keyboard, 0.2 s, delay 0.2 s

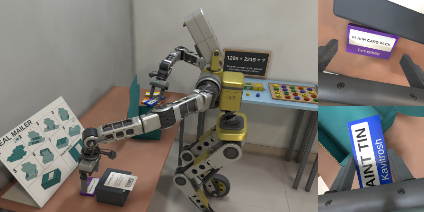R -24 695 1409, -30 88 -38, -79 0 62, 55. L -280 755 789, -13 99 2, -16 0 -99, 110. Base. Camera 1565, 0 47 88, 100 0 0

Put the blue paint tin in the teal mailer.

R> a9 f1 s43 q7 x3
